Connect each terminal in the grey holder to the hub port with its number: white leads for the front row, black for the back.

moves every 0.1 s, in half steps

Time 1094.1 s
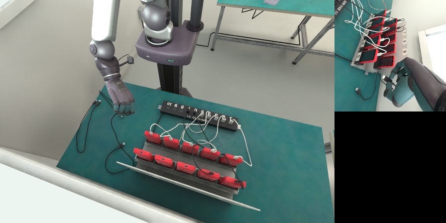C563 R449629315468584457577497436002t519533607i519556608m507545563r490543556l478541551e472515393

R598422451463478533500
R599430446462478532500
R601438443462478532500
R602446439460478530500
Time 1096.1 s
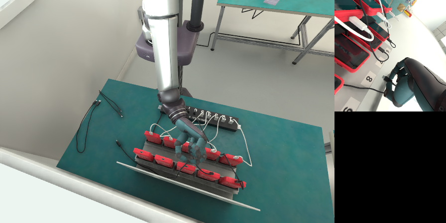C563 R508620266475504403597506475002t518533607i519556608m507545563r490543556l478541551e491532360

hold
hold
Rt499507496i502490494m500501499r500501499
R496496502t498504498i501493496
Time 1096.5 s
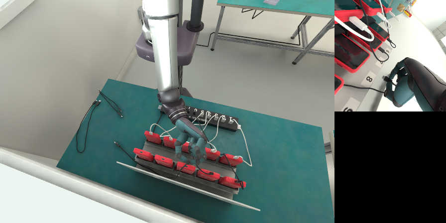C563 R508620266475504403597506475002t518533607i519556608m507545563r490543556l478541551e491532360

R495496504
hold
hold
hold
hold
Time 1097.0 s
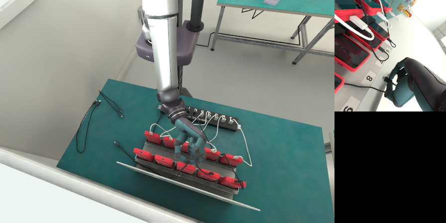C563 R507620266475504403597506475003t517533607i518556608m507545562r490544556l478541551e491532360

R500520503503502510500
R503542502504502518500
R505562504505502524500
R505568504506502522500
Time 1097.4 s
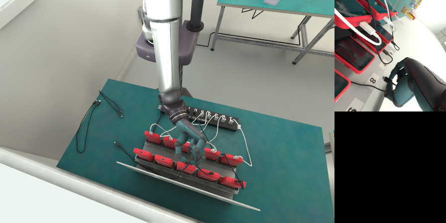C563 R508624266474504404596513474003t517533607i518556608m507545562r490544556l478541551e493534358

R502564504
R502554504
R500536503
Rt501506497i501493497
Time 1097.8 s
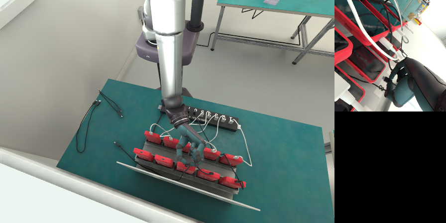C563 R508633267473505404595520474003t517533607i518556608m507545562r490544556l478541551e495539354

hold
hold
hold
hold
R498500503499500502500
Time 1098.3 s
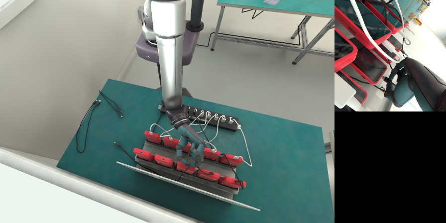C563 R508634267473505404595520474002t517533607i518556609m507545562r490544556l478541551e496540353

hold
R498502503
R498502503
R498502503
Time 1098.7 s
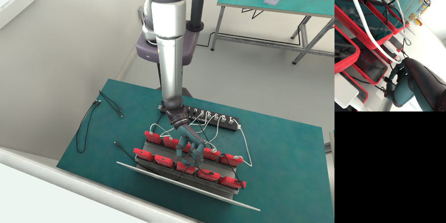C563 R508635267473504404594520474002t517533607i518556609m507545562r490544556l478541551e496540353

R498502503
R498502503
hold
hold
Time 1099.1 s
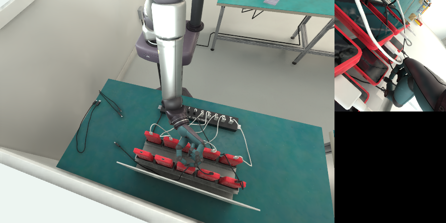C563 R508635267473504404594520474002t517533607i518556609m507545562r490544556l478541551e496541352

R500500503
hold
hold
hold
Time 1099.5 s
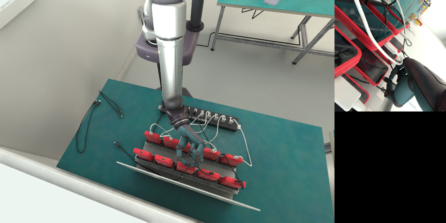C563 R508635267473504404594520474002t517533607i518556609m507545562r490544556l478541551e496541352

hold
R496500502502500494500
R495498504501502488500
R493498502500502483500t501507497
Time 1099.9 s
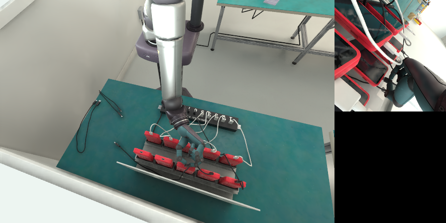C563 R508636267473506404595517474002t517533607i518556609m507545562r490544556l478541551e496541352

R493498502500500480500t502509496i502491495
R493500502501500478500t502510495i502490494
R493500502501498478500t502511494i502489493
R493502502501498481500t502512494i502488493
